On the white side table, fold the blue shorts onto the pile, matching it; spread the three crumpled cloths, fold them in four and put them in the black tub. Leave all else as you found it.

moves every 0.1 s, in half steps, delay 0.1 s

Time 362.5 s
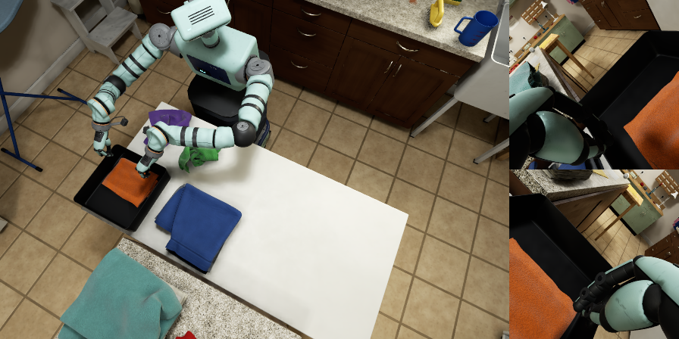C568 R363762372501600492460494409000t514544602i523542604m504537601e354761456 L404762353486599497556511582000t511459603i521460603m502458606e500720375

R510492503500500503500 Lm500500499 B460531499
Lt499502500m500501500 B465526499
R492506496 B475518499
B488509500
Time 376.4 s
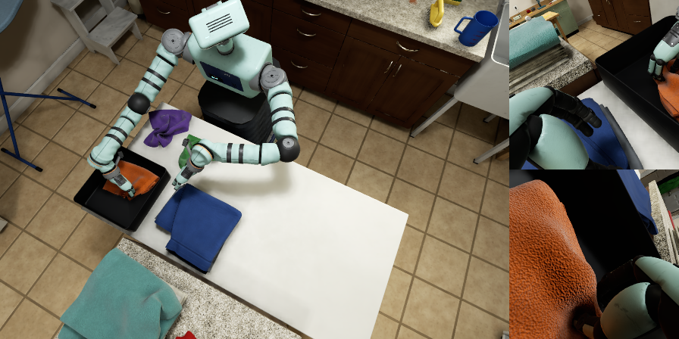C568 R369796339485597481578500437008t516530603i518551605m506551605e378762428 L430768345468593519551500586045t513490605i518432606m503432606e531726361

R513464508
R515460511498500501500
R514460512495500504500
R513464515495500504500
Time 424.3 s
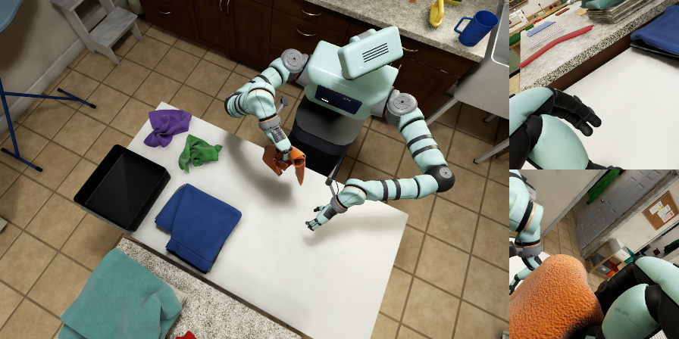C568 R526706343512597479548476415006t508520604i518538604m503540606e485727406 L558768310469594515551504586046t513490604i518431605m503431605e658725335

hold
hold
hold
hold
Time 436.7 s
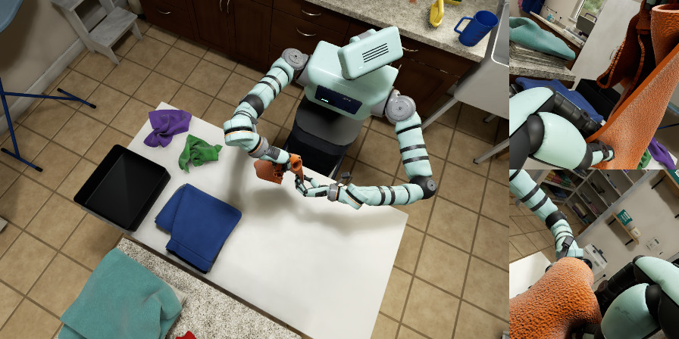C568 R525706335522597493591476466006t511521604i518539604m503540606e499717397 L545743340440527575578500562000t513468605i518457606m503458606e660747336

R500498510503510500500 L536462489483492487500m502514491
R500500510503510500500 L537460490481492487500
R500500510503510500500 L537456490479492485500
R501500509504512499500 L535454490478492484500
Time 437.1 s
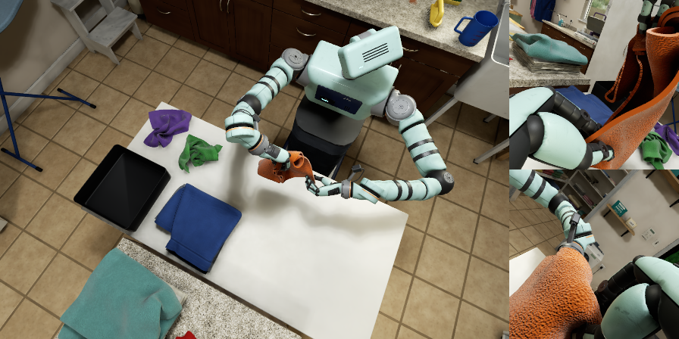C568 R524706336521597493588478459006t510521604i518539604m503540606e497719398 L553735337439544567574502567000t513468605i518457606m503458606e668734337

R501500509504512499500 L531450492475490483500
R500500510503512500500e497514500 L526448496475490483500
R501498509504514499500i495475484 L523448498477490482500
R503500508504514499500 L518446502476488480500
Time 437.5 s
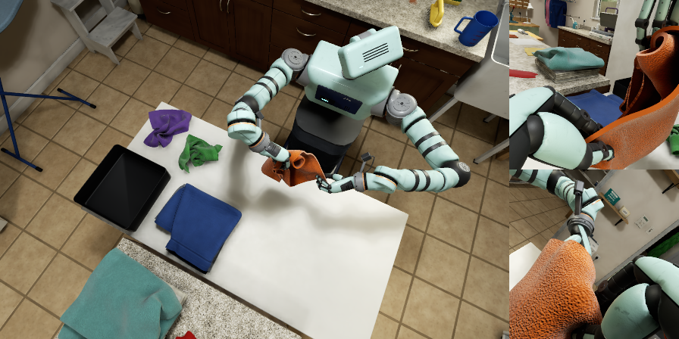C568 R525707337521598494584479449006t510521604i518539604m503540606e495722399 L559726334442562553570505572000t513468605i518457606m503458606e672721340

R503500508504514499500 L512446503476486480500
R503500508506514498500 L509444506478486479500
R503500508506514498500 L509442506478484479500
R505500506504514499500 L508442504478484479500
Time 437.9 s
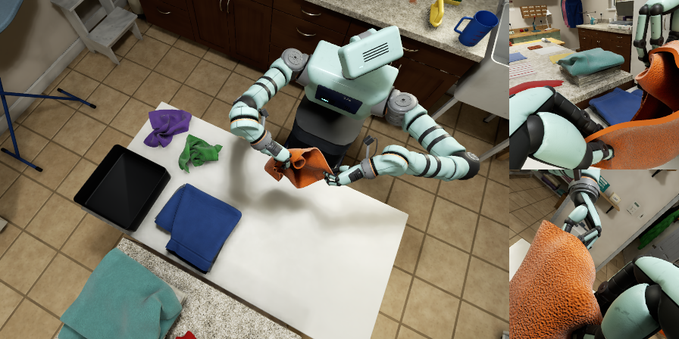C568 R526708338521598496577481439006t509520604i518538604m503540606e493723400 L562713334449580532561508579000t514467604i518458605m503458605e670709343

R505500506504514499500 L506444505478484479500
R505500506506514498500 L505446506478484479500
R505498506505514496500 L503444508476486480500
R506498505503514498500 L500444507478486479500
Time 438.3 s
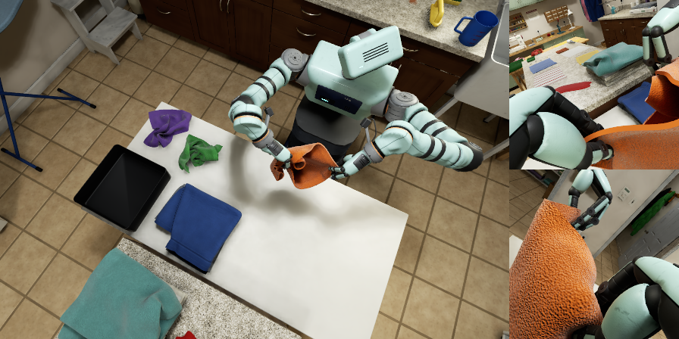C568 R527708339522597497570482431006t509521604i518538604m503540606e491725401 L564703334458590514554512583000t513467604i518458605m503458605e664697345

R506496505503514498500 L497448507480484480500
R505496504503514498500 L497450507483484480500
R505496504502512496500t509541480 L496452508485484479500
R505498504502512496500 L496452508483484480500
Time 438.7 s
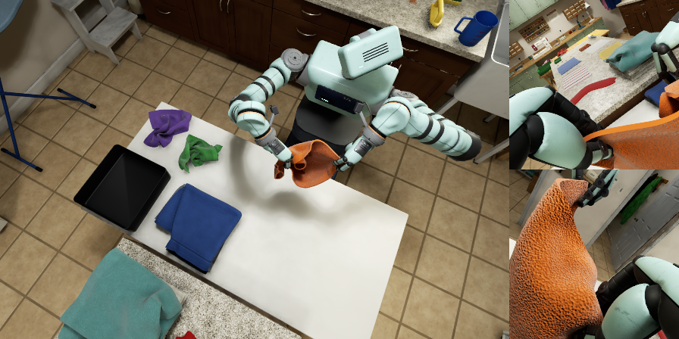C568 R528708339524597497563482424006t508521604i518538604m503540606e490725402 L564693334472596498546515587000t513466604i518458605m503458605e654686350

R505498504502512496500 L495454506484486482500
R507496503503510498500 L496458505487486485500
R506496501503510498500 L497462507487488485500
R506498501502508496500 L497466507489488485500
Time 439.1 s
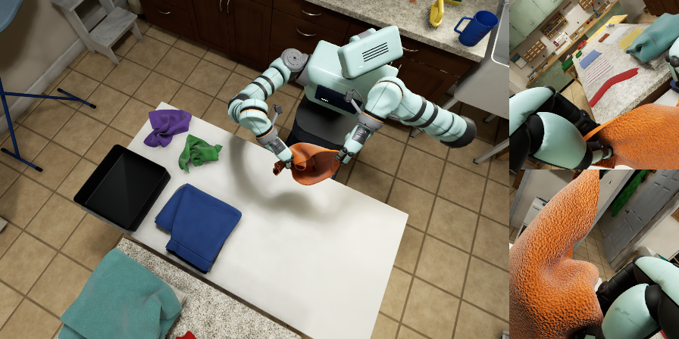C568 R529708339526597497555483419006t508521604i518538604m503540606e489725403 L563684334486598486540519590000t513466604i518458606m503458605e646678356

R505498504500508497500 L496470505491490487500
L496480505
hold
R503496500 L503498500498498501500
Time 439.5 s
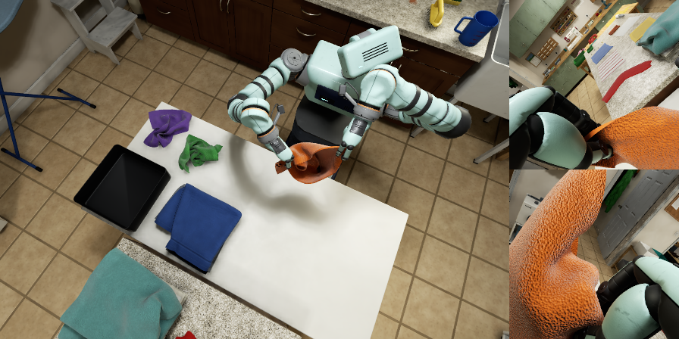C568 R529708339527596496552482417006t508521604i518538604m503540606e489726403 L562680335492598481537520591000t513466604i518458606m503458605e642674359

hold
hold
hold
hold
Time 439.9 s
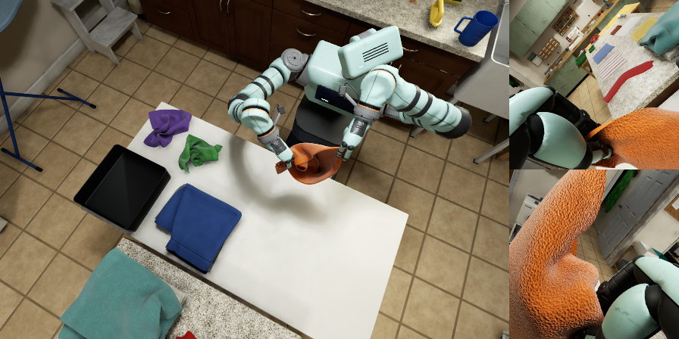C568 R530708339527596496552482417006t508521604i518538604m503540606e489726403 L562680334492598481536521591000t513466604i518458606m503458605e642674359

R502496503 L502496503
L504498505
hold
hold
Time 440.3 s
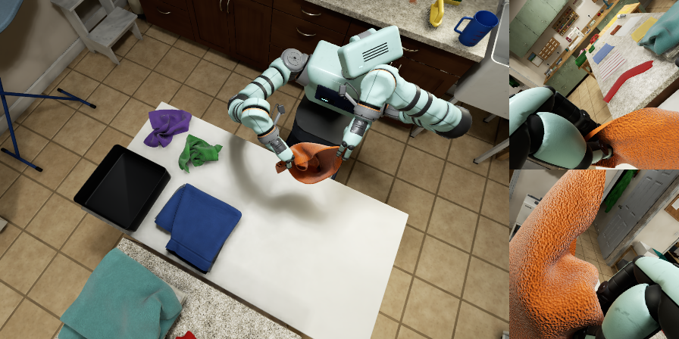C568 R530708339527596496552482417006t508521604i518538604m503540606e489726403 L562680335492598481536521591000t513466604i518458606m503458605e642674359

L501496502
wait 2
R500496503t509537484i497481488m501489493
R498494504502502499500t506518496i500502500m500507499
R496492505t505492501i500527503m500524501
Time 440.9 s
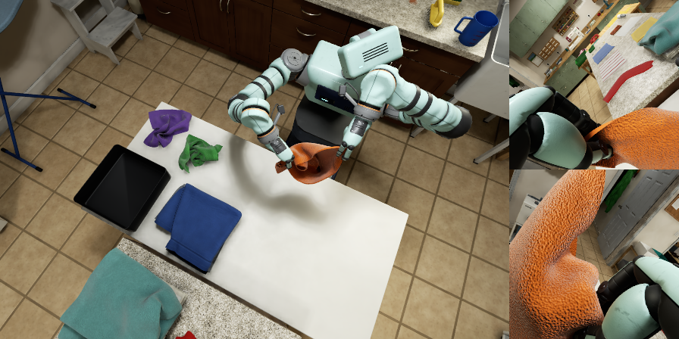C568 R529708339527596497552483416009t508522604i518542605m504545606e489725403 L562680335492598481536521591000t513466604i518458606m503458605e642674359

R496492505t505482501i501536501m500533500
R498492504500502500500t505477500i499534498m500529498
R498492504i499520497
R496492505502502499500t500494499i499506498m500506498
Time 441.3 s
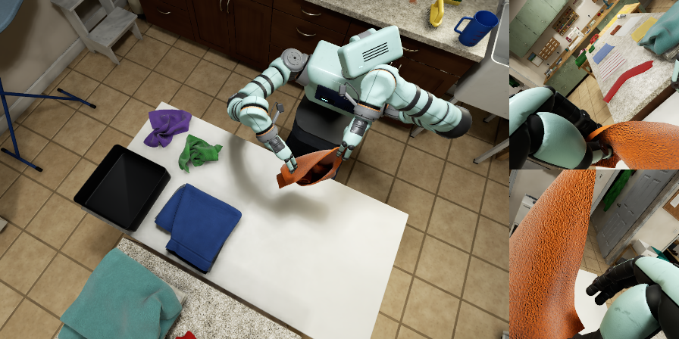C568 R528707340527596497551483416060t513503605i518577605m503575605e488724404 L562680335492598481536521591000t513466604i518458606m503458605e642674359

R496492505i500499500m500501500
R498492504500502497500
R498492504t500501500
R496492505500502500500m500499500
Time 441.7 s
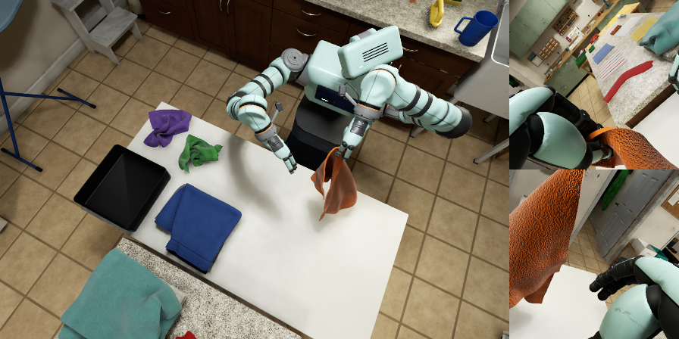C568 R527706340529596497549482415061t512502604i518576605m503576605e488724404 L562680335492598481536521591000t513466604i518458606m503458605e642674359

R496492505500502500500
R497492507
R496492505502502499500
hold
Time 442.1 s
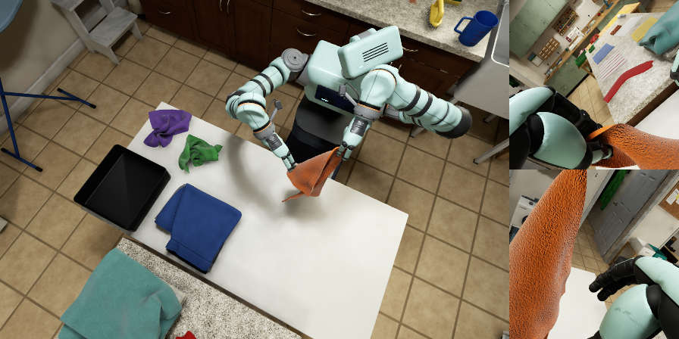C568 R526705341529596497548483414060t513503604i518576605m503576605e487723405 L562680335492598481536521591000t513466604i518458606m503458605e642674359

hold
hold
hold
hold
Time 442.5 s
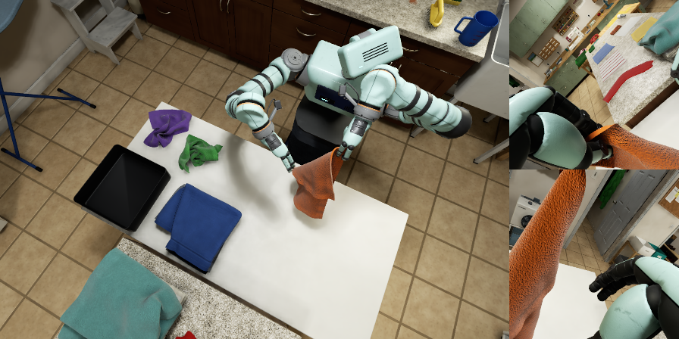C568 R526704341529596497548483414060t513503604i518576605m503576605e487723405 L562681335492598481536521591000t513466604i518458606m503458605e642674359

R504498502
hold
hold
hold
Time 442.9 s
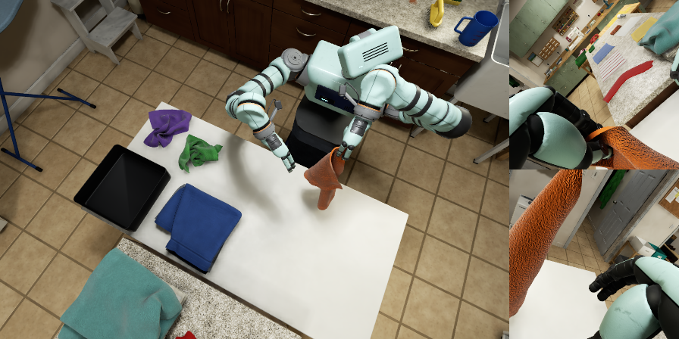C568 R527705341529596497548483414060t513503604i518576605m503576605e487723405 L562680335492598481536521591000t513466604i518458606m503458605e642674359

hold
hold
hold
hold
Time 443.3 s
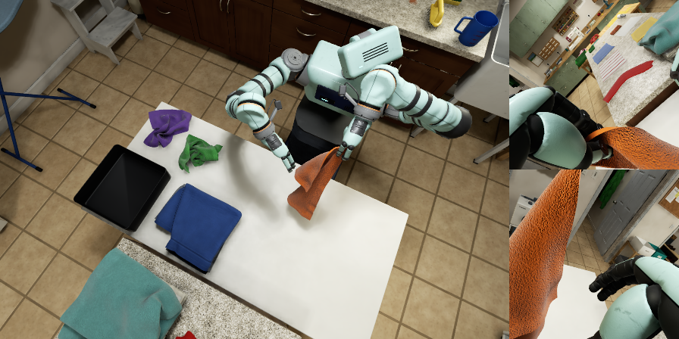C568 R527705341529596497548483414060t513503604i518576605m503576605e487723405 L562680335492598481536521591000t513466604i518458606m503458605e642674359

hold
hold
hold
hold
